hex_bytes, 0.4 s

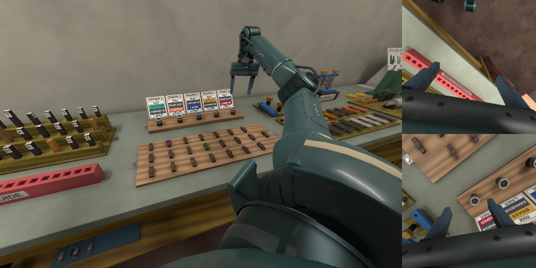R 184 198 630, -1 100 1, -100 -1 6, 70. L -426 125 36, 0 100 0, -67 0 -74, 110. Base. Head -48 35. Camera 332, 0 57 82, 100 0 0

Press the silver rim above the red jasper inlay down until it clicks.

8917CB7328008008005D0800800800800800800000800800800800800
